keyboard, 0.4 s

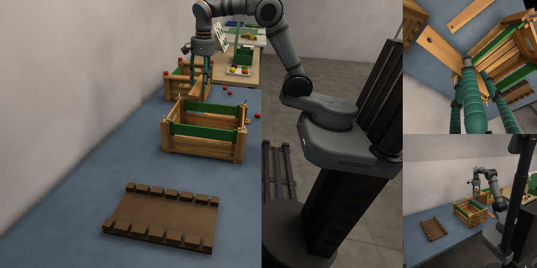R 10 360 928, -1 100 2, 98 2 -20, 59. Base. Camera 1361, 2 56 83, 100 -3 0

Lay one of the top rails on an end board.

> a61 r25 s63 x9
